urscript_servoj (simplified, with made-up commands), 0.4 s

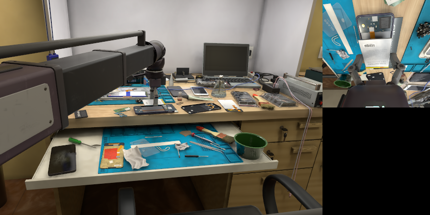R joints -63 204 204 0 -90 60, 453 791 118, 0 0 -100, -5 100 0, 60. Torso joints 494. Camera 325 -67 429, 17 92 -36, 98 -17 3
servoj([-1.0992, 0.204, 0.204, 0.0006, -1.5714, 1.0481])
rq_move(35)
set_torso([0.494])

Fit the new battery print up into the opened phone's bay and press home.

servoj([-1.1010, 0.204, 0.204, 0.0007, -1.5714, 1.0499])
rq_move(55)
